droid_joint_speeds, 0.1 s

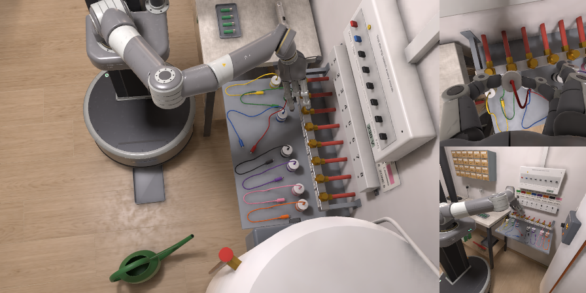R joints -21 73 88 96 109 -80 -22, 288 659 191, 14 43 -89, 97 -24 4, 33, tips 0 -32 158, 30 95 176, 0 24 160, -30 95 176. Torso joints 736. Base. Camera 955 190 1597, -30 9 -95, 11 99 6

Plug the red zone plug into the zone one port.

[-0.16, 0.19, -0.04, -0.26, -0.14, 0.00, -0.10, 0.88, 0.000, 0.000, 0.000, 0.000, 0.000, 0.000, 0.000, 0.000, 0.000, 0.000, 0.000, 0.000, -0.003, 0.000, 0.000, 0.00]
